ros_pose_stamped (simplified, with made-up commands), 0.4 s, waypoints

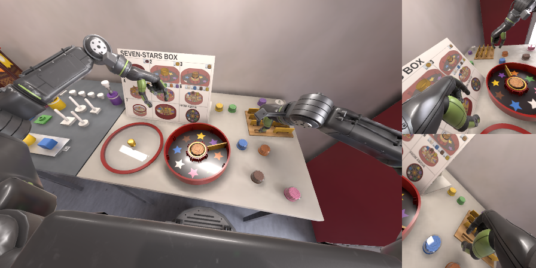R 461 -186 98, 5 0 -100, 99 15 5, 8, tips 15 30 124, 15 64 125, 7 43 74, -10 41 66, -22 39 59. L 495 224 159, -26 -23 -94, -63 78 -1, 33, tips 15 -14 124, 15 -80 125, 6 -43 74, -10 -40 66, -22 -39 60. Base. Camera 96 9 505, 59 7 -80, 11 -99 0
right_pose: {position: {x: 0.4610, y: -0.1858, z: 0.0977}, orientation: {x: 0.650, y: 0.759, z: 0.017, w: 0.017}}
right_gripper: {position: 0.0082}
right_thumb: {thumb_x: 0.0148, thumb_y: 0.0304, thumb_z: 0.1242}
right_index: {index_x: 0.0151, index_y: 0.0638, index_z: 0.1250}
right_middle: {middle_x: 0.0066, middle_y: 0.0434, middle_z: 0.0741}
right_ring: {ring_x: -0.0101, ring_y: 0.0405, ring_z: 0.0656}
right_little: {little_x: -0.0217, little_y: 0.0394, little_z: 0.0592}
left_pose: {position: {x: 0.4952, y: 0.2242, z: 0.1590}, orientation: {x: 0.327, y: -0.928, z: 0.064, w: 0.164}}
left_gripper: {position: 0.0331}
left_thumb: {thumb_x: 0.0150, thumb_y: -0.0135, thumb_z: 0.1243}
left_index: {index_x: 0.0151, index_y: -0.0797, index_z: 0.1254}
left_middle: {middle_x: 0.0062, middle_y: -0.0435, middle_z: 0.0740}
left_ring: {ring_x: -0.0097, ring_y: -0.0401, ring_z: 0.0660}
left_little: {little_x: -0.0217, little_y: -0.0394, little_z: 0.0596}
base: {forward: 0.0000, left: 0.0000, turn_left: 0.000}

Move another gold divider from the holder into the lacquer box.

right_pose: {position: {x: 0.5169, y: -0.3260, z: 0.0666}, orientation: {x: 0.686, y: 0.728, z: -0.001, w: 0.002}}
right_gripper: {position: 0.0079}
right_thumb: {thumb_x: 0.0148, thumb_y: 0.0302, thumb_z: 0.1243}
right_index: {index_x: 0.0148, index_y: 0.0636, index_z: 0.1249}
right_middle: {middle_x: 0.0066, middle_y: 0.0435, middle_z: 0.0743}
right_ring: {ring_x: -0.0101, ring_y: 0.0405, ring_z: 0.0657}
right_little: {little_x: -0.0211, little_y: 0.0395, little_z: 0.0586}
left_pose: {position: {x: 0.4953, y: 0.2236, z: 0.1590}, orientation: {x: 0.327, y: -0.929, z: 0.064, w: 0.164}}
left_gripper: {position: 0.0333}
left_thumb: {thumb_x: 0.0151, thumb_y: -0.0131, thumb_z: 0.1243}
left_index: {index_x: 0.0151, index_y: -0.0799, index_z: 0.1254}
left_middle: {middle_x: 0.0062, middle_y: -0.0435, middle_z: 0.0734}
left_ring: {ring_x: -0.0097, ring_y: -0.0400, ring_z: 0.0653}
left_little: {little_x: -0.0216, little_y: -0.0394, little_z: 0.0597}
base: {forward: -0.0001, left: -0.0001, turn_left: 0.000}
